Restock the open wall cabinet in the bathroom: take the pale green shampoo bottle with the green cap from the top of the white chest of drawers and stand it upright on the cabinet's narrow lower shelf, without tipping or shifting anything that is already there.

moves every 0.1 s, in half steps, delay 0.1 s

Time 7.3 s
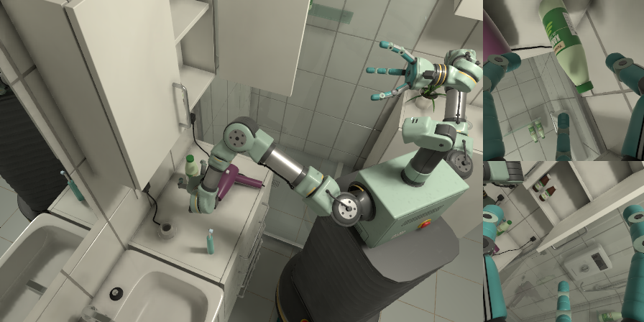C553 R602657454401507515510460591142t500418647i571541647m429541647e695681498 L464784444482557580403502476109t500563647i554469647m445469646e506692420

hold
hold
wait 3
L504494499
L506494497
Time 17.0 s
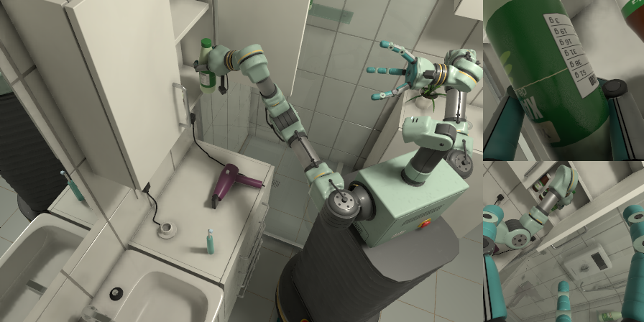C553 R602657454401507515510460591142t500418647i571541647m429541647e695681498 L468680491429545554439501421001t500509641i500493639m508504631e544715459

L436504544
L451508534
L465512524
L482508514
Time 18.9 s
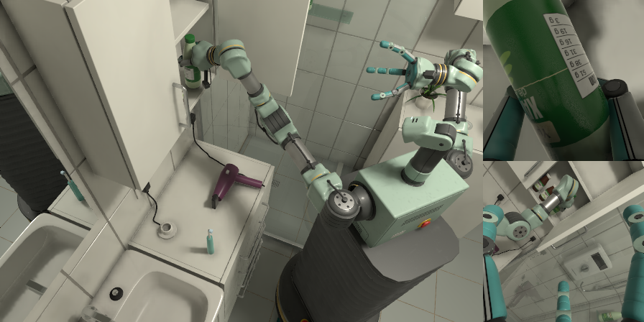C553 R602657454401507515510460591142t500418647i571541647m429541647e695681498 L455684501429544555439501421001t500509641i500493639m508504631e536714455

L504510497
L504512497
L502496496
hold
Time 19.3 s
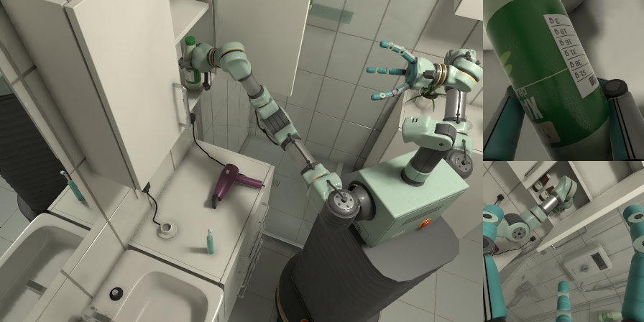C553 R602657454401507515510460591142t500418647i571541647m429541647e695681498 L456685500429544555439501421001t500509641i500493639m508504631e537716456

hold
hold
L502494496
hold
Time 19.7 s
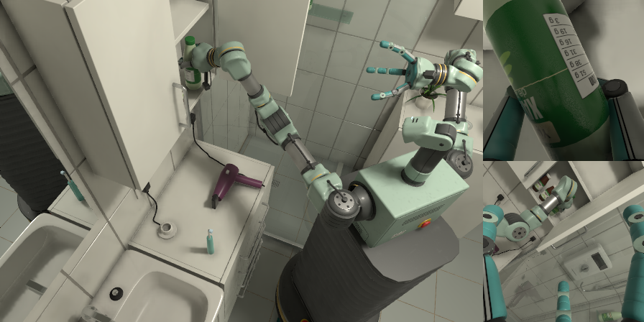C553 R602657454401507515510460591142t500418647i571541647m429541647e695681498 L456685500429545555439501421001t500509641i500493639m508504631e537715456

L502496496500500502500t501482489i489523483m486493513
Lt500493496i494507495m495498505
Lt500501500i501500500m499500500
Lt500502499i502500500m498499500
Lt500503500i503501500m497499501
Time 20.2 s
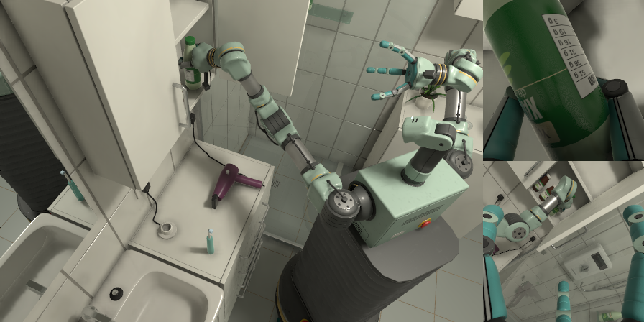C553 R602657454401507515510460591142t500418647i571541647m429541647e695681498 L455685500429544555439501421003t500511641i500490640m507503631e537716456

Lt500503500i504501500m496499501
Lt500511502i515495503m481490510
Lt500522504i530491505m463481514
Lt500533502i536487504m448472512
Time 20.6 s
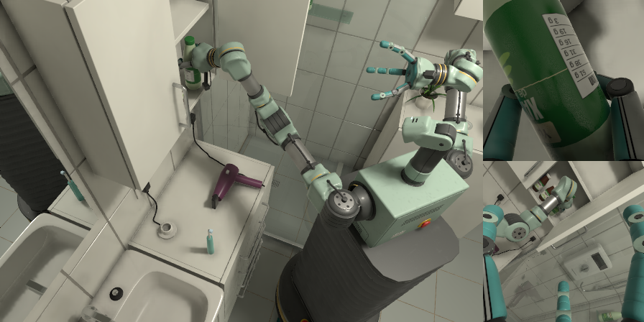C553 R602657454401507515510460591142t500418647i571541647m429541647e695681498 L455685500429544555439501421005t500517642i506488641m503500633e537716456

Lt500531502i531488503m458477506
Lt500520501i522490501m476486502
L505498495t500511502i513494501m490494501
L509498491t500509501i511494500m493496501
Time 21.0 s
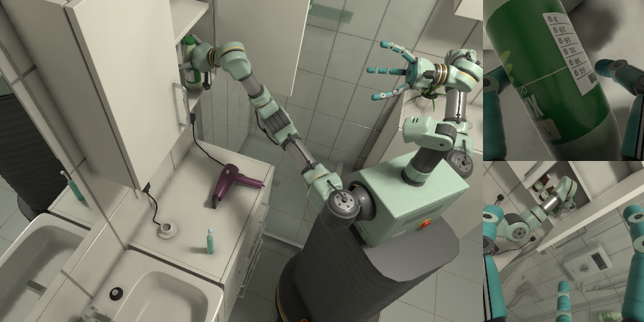C553 R602657454401507515510460591142t500418647i571541647m429541647e695681498 L456685500429544555439500421086t500552645i542475646m454474646e537715456

L518498486
L525498479t500505500
L541498467
L556498457
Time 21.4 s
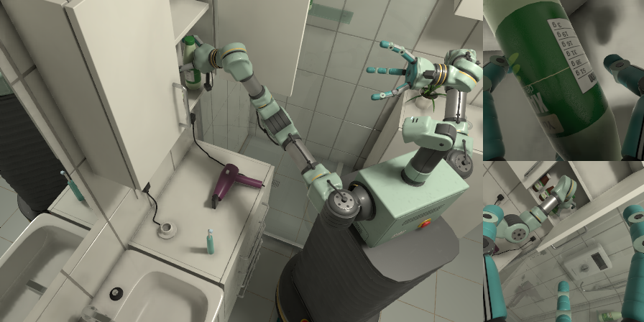C553 R602657454401507515510460591142t500418647i571541647m429541647e695681498 L457685499429544555439500421105t500560646i552470646m447470647e538716456

L570498444
L579502437
L583518434
L585540432
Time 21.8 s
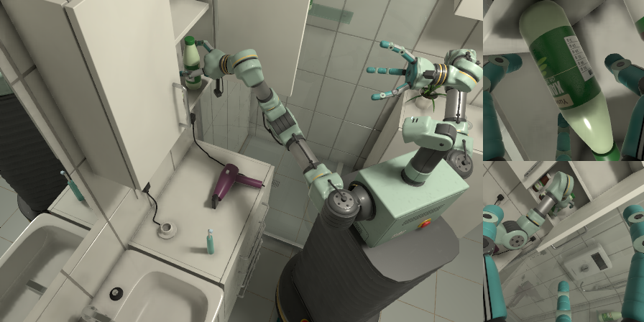C553 R602657454401507515510460591142t500418647i571541647m429541647e695681498 L467686492429544555439500421106t500561647i553469646m447470647e543720459

L581564436
L572578443
L556572455
L541558465
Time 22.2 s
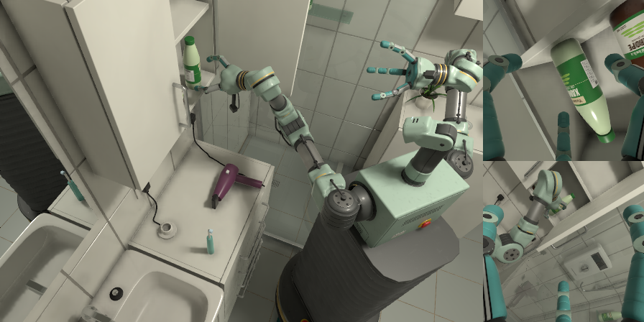C553 R602657454401507515510460591142t500418647i571541647m429541647e695681498 L480694482429543555439501421106t500561647i553469646m447470647e555727463

L523536477
hold
hold
hold
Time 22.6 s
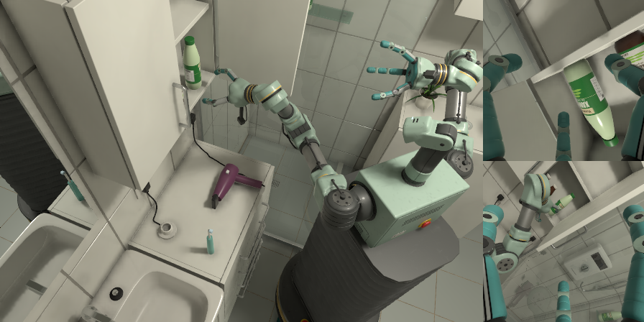C553 R603657454401507515511460591142t500418647i571541647m429541647e695681498 L485701478429544555439500421106t500561647i553469646m447470647e561733464

hold
hold
hold
hold
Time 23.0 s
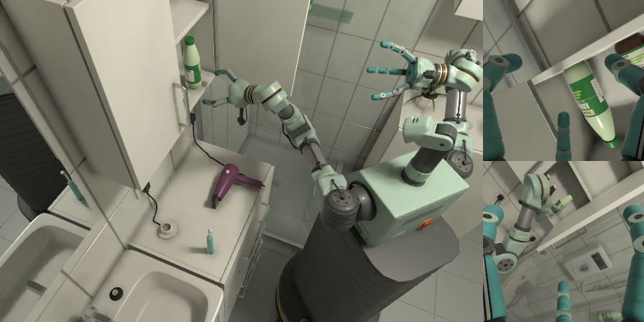C553 R602657454401507515511460591142t500418647i571541647m429541647e695681498 L485702477429544555439500421106t500561647i553469646m447470647e561733464

hold
hold
hold
hold
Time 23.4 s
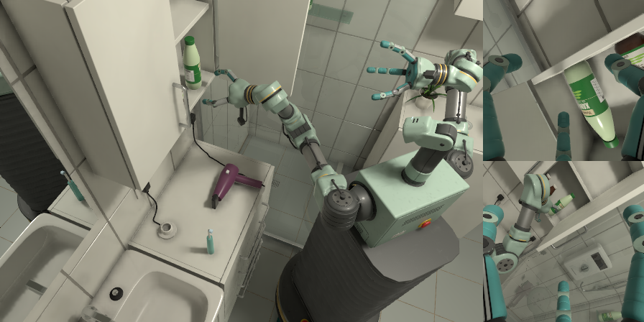C553 R602657454401507515511460591142t500418647i571541647m429541647e695681498 L485702477429544555439500421106t500561647i553469646m447470647e561733464

done
